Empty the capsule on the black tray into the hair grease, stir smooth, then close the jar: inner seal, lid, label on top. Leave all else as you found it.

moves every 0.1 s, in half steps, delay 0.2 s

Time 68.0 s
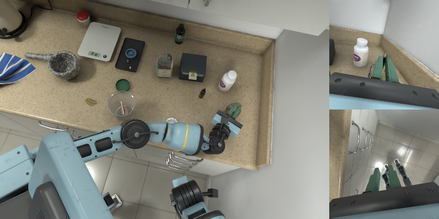C569 R527714248507600502531500405022e541626178 L589712336558507581581500441008e483684296

L477500480
L493500500
L508500520
L516500530
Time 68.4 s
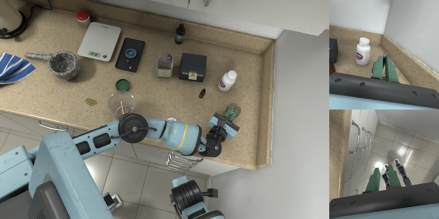C569 R527714248507600503531500405022e541626178 L585711332559507581581500441008e481680301

L515502524
L499500504
L487498484
L479498474
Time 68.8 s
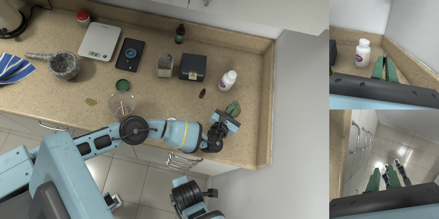C569 R527714248507600502531500405022e541626178 L587712337559507581581500441008e482682299

L482500476
L498500496
L513500516
L522502524
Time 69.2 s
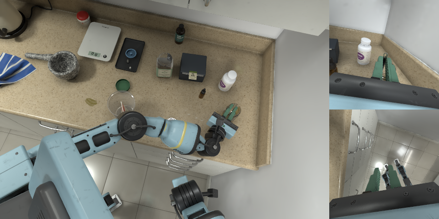C569 R527714248507600503531500405022e541626178 L584711333559507581581500441008e480680302

L521502523
L507500500
L492498480
L484498470
